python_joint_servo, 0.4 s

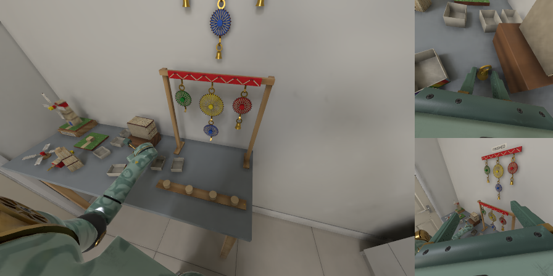R joints 101 49 -22 130 -110 81 10, 340 -114 665, 54 84 -8, 84 -53 9, 110. L joints 11 26 7 90 5 -94 -82, 438 582 19, 19 75 -63, 97 -26 -1, 31. Torso joints 322. Base. Head 24 42. Camera 149 34 585, 68 30 -67, 41 -91 0
right.servo_j([1.765, 0.849, -0.382, 2.264, -1.921, 1.409, 0.169])
right.gripper.move(0.110)
left.servo_j([0.187, 0.447, 0.129, 1.579, 0.093, -1.634, -1.423])
left.gripper.move(0.031)
torso.move(0.322)
base.move(0.000, 0.000, 0.000)
head.move(0.421, 0.732)

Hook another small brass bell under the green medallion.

left.servo_j([0.184, 0.447, 0.134, 1.584, 0.102, -1.632, -1.425])
left.gripper.move(0.013)
